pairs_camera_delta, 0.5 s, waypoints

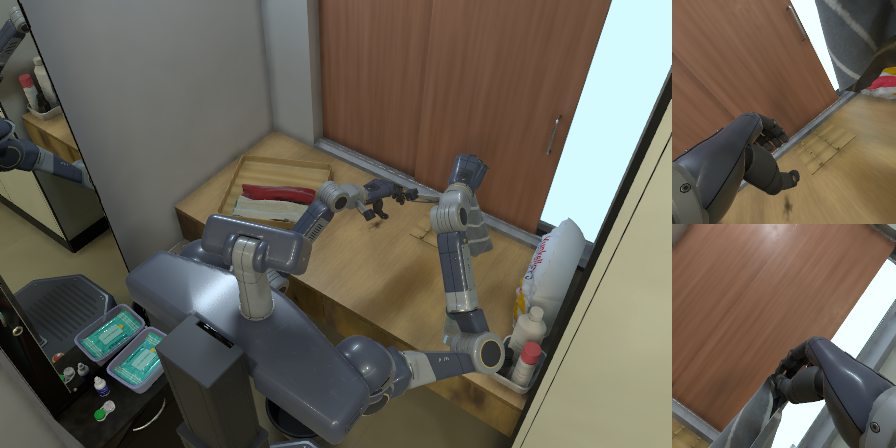R 323 -132 1507, 29 -3 96, 26 -96 -11, 0, tips 17 46 121, 22 59 126, 4 55 125, -13 51 122, -28 53 109. L 166 -46 1754, 41 48 77, -70 71 -7, 46, tips 15 -17 124, 21 -77 125, 4 -77 125, -13 -78 122, -28 -80 110. Base. Camera 2235, -1 -70 -72

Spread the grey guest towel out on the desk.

R: position x=-3 y=-2 z=+1 rotation rx=-0.1 ry=+0.1 rz=-0.1 thumb thumb_x=+1 thumb_y=+15 thumb_z=-7 index index_x=-1 index_y=-16 index_z=-6 middle middle_x=+0 middle_y=-5 middle_z=-3 ring ring_x=+0 ring_y=+0 ring_z=+0 little little_x=+0 little_y=+0 little_z=+0 | L: position x=-3 y=-1 z=+1 rotation rx=-0.1 ry=+0.1 rz=-0.1 grip=+1 thumb thumb_x=+0 thumb_y=+0 thumb_z=+0 middle middle_x=+0 middle_y=+0 middle_z=+0 ring ring_x=+0 ring_y=+0 ring_z=+0 little little_x=+0 little_y=+0 little_z=+0 | base forward=+0 left=+0 turn_left=-0.2
